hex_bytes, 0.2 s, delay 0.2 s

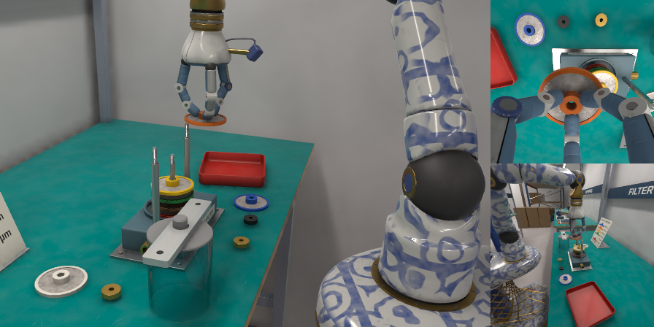R -64 242 878, 0 100 0, -69 0 -72, 21, tips 0 -20 146, 15 9 145, -16 9 145. Base. Camera 475, 2 36 93, 100 -5 0

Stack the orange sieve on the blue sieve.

8245C1A38800800800F46800800800800800800800800800800800800
